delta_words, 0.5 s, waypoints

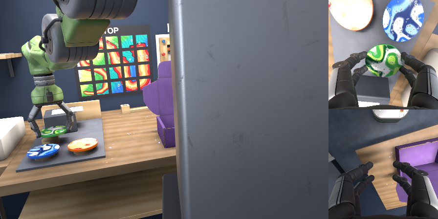R 281 151 789, -7 99 7, -100 -7 -1, 44, tips 18 -30 146, 18 30 146, -18 30 146, -18 -30 146. L -384 258 787, 0 100 0, -88 0 -48, 74, tips 19 47 147, 18 -44 147, -18 -44 147, -18 48 146. Base. Camera 320, -2 26 97, 100 6 0

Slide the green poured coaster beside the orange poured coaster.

R right 2 up 1 near 2 tipaway 0 open 1t500499500i500500500m500500500r500501500 L right 111 down 10 near 66 ccw 35 close 14t500487499i500524496m500525496r500470496 B500500500
